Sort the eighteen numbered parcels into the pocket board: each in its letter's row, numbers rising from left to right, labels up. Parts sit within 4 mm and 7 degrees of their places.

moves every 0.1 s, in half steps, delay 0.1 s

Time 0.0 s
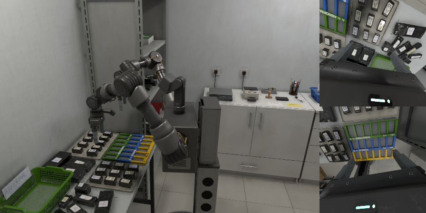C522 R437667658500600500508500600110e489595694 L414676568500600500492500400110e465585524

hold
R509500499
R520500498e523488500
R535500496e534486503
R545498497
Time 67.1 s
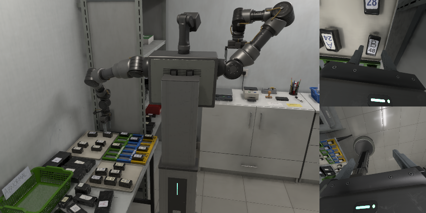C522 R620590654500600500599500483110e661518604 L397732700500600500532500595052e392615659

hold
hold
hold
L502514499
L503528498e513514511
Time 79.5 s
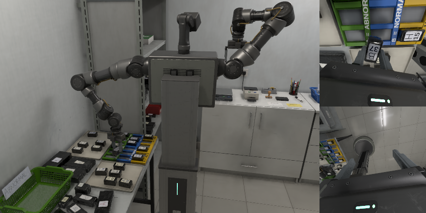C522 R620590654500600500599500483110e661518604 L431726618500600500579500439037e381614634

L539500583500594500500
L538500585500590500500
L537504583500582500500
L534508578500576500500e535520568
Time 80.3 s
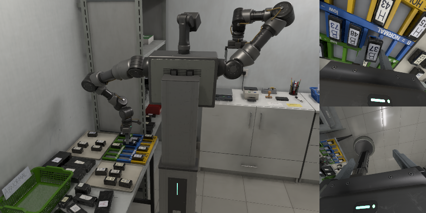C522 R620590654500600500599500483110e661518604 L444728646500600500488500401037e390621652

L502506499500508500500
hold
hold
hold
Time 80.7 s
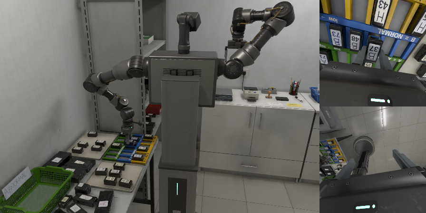C522 R620590654500600500599500483110e661518604 L445729647500600500479500402037e391622654

hold
hold
hold
L500514500
L498530501
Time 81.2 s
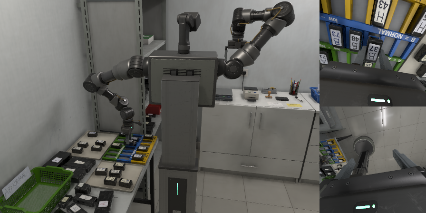C522 R620590654500600500599500483110e661518604 L445729647500600500479500402037e391622654

L498540501
L500540500
L502536499
L500528500
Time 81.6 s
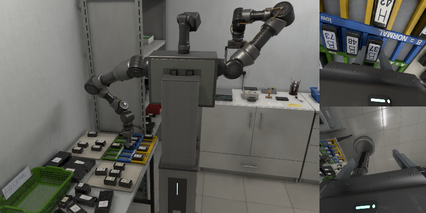C522 R620590654500600500599500483110e661518604 L445738647500600500479500402037e394627653

L500520500
L500512500500500500509
hold
hold
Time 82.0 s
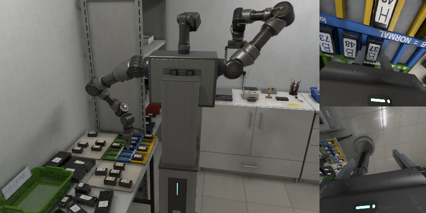C522 R620590654500600500599500483110e661518604 L445741647500600500479500402045e394629653

hold
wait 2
L500490500
L497480499
L487462505502496499500
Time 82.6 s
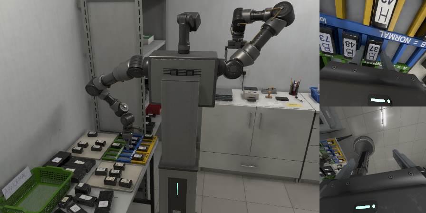C522 R620590654500600500599500483110e661518604 L445739647500600500479500402046e394628653

L469450511500490500540
L442448520500472500500
L421458528500456500500
L401474532500440500500
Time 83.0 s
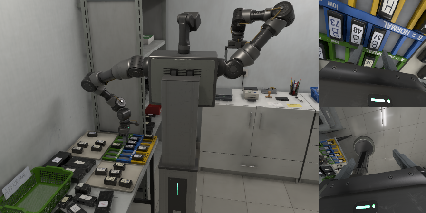C522 R620590654500600500599500483110e661518604 L435730650500600500496500400070e386617649

L394488536500428500500
L392496537500420500500
L392498537500416500500
L394500536500414500500
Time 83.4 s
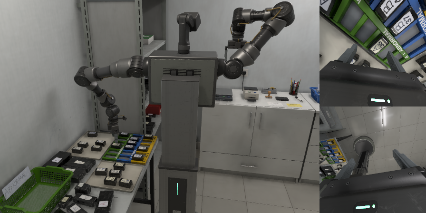C522 R619590654500600500599500483110e661518604 L414728658500600500546500411086e381607642

L394502536501412502500
L407506531501416502500
L419508529500422500500
L440512521500432500500
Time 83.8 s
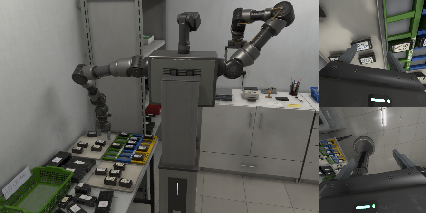C522 R620590654500600500599500483110e661518604 L395729664500600500587500450086e380604639

L460516514500444500500
L481516507501462502500
L492510502501480502500
L498504501
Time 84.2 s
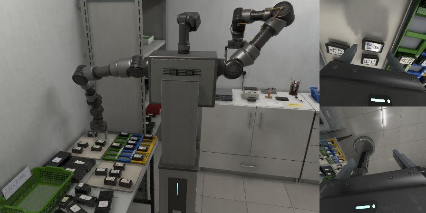C522 R619590654500600500599500483110e661518604 L390732666500600500597500477086e380606640

L500502500500498500500
hold
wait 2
L502514499500502500500
L502528496
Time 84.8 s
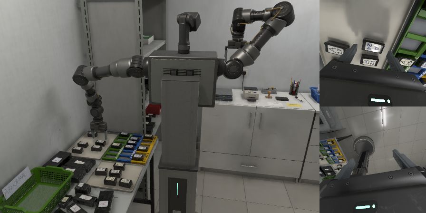C522 R620590654500600500599500483110e661518604 L390732666500600500598500478086e380606640

L502538496e512526516
L502536499e513528518
L499530503e512522516
L500520500500500500482
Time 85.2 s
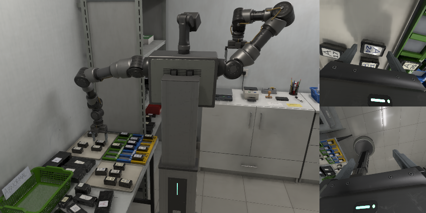C522 R620590654500600500599500483110e661518604 L390738666500600500597500477086e382611643

L500510500
L502504499
L500502500
hold
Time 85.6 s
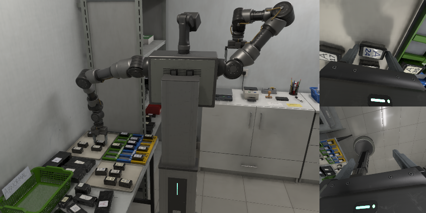C522 R620590654500600500599500483110e661518604 L390741666500600500597500477071e383613644

hold
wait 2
L500490500
L500478500
L501456497
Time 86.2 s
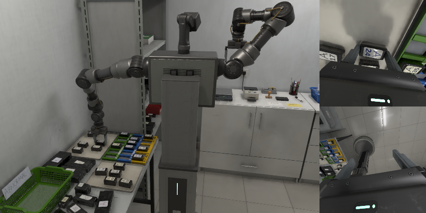C522 R620590654500600500599500483110e661518604 L390740666500600500597500477071e383613644

L504444495
L510444489500492500500
L518458483500480500500
L522472478500462500500
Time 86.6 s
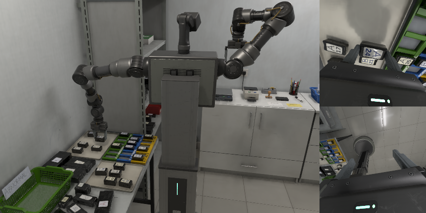C522 R620590654500600500599500483110e661518604 L392730664500600500599500483071e379604639

L524482477500448500500
L525486476500434500500
L527488475500424500500
L525490471500414500500
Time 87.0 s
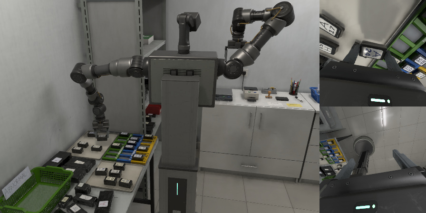C522 R619590654500600500599500483110e661518604 L397727660499600500597500524071e378601637

L526494473499406498500
L528496472499400498500
L526498473500396500500
L528498472500392500500
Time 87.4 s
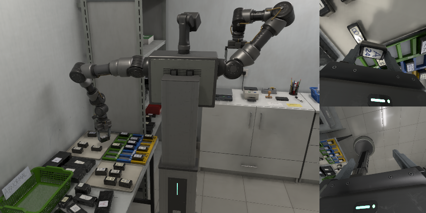C522 R620590654500600500599500483110e661518604 L402726654500600500562500579071e378601635

L528500472500390500500
L528500472500390500500
L528500472500388500500
L526500473500392500500
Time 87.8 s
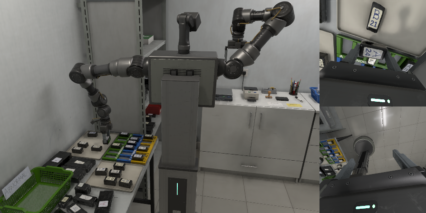C522 R620590654500600500599500483110e661518604 L407726649500600500492500600071e378602634

L526500473500396500500
L528502472500400500500
L528504472500404500500
L528504472500412500500
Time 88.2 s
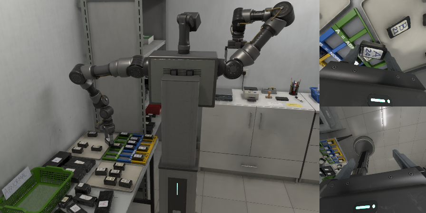C522 R620590654500600500599500483110e661518604 L412726644499600500437500577071e378603634

L526506473500420500500e503512505
L525508476500430500500e504514507
L523512480500442500500e505516509
L514512485499462498500
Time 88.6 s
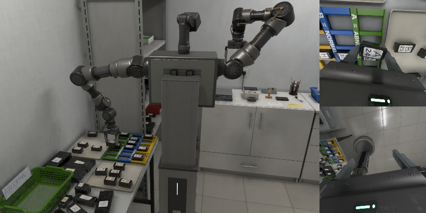C522 R620590654500600500599500483110e661518604 L417728638499600500405499531071e379606635

L506510494502478499500
L501506497500490500500
hold
hold
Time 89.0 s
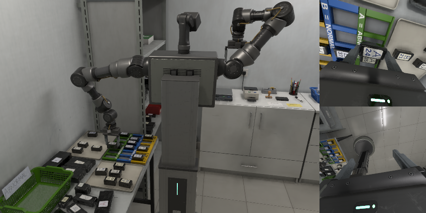C522 R619590654500600500599500483110e661518604 L418729637500600500402500521071e379608635

hold
hold
L501514502
L501530502
L501540502
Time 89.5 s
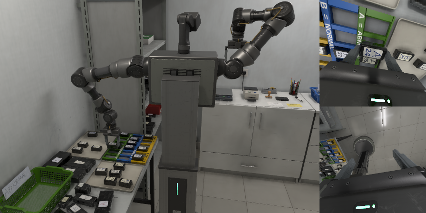C522 R620590654500600500599500483110e661518604 L418731638500600500402500521071e379608636

L500540500
L500536500
L500530500
L500520500
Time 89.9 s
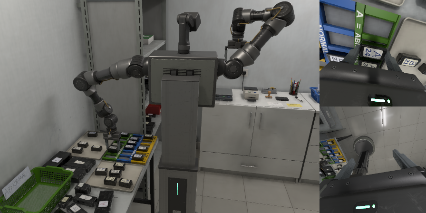C522 R619590654500600500599500483110e661518604 L418738638500600500402500521071e382615637

L502512499500502500510
L500504500500500500509
L500502500
hold
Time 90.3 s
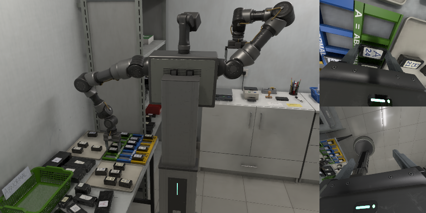C522 R620590654500600500599500483110e661518604 L418740638500600500402500521081e382617638

hold
hold
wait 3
L500490500
L496476500
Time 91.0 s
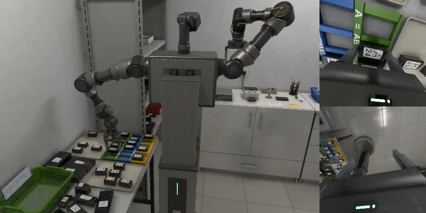C522 R620590654500600500599500483110e661518604 L418741638500600500402500521080e383617638

L482458501
L462448502500502500506
L431448505
L405458507
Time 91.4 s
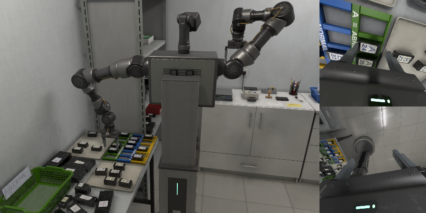C522 R620590654500600500599500483110e661518604 L413732638500600500402500522080e380610636

L387476508
L381490510
L381498510
L380500508
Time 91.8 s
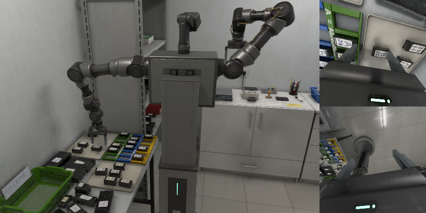C522 R620590654500600500599500483110e661518604 L392728640500600500402500522086e376598631

L380500508
L382500509
L391504508
L402510506
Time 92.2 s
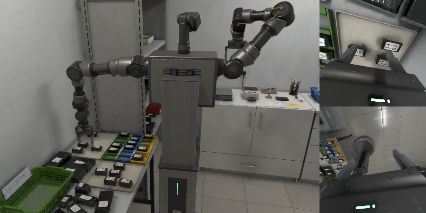C522 R620590654500600500599500483110e661518604 L368728642500600500402500522086e376597630

L430514506
L449516504
L476516502
L488510500
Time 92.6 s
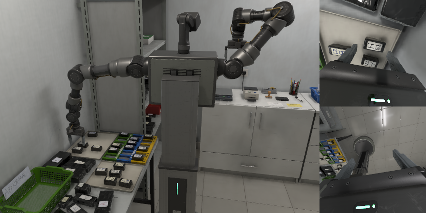C522 R619590654500600500599500483110e661518604 L355731643500600500402500522086e377602631

L500506500
hold
hold
hold
hold
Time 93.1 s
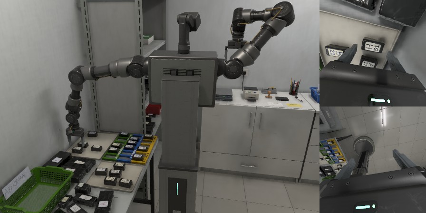C522 R620590654500600500599500483110e661518604 L354732643500600500402500522086e377604632

L500514500
L500528500502498499500
L502538499
L500538500e513538514
L501530502
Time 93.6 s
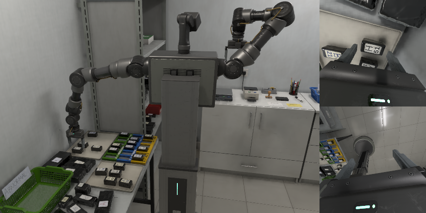C522 R620590654500600500599500483110e661518604 L354737643500600500402500521086e379610633

L501520502500500500482
L502510499
L499506498
L500502500
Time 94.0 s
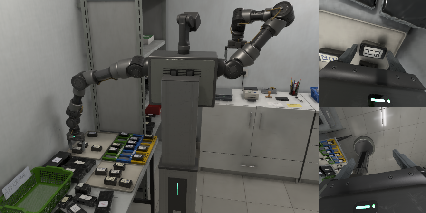C522 R619590654500600500599500483110e661518604 L354741643500600500402500521084e380613634

hold
hold
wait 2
L500490500
L502478499
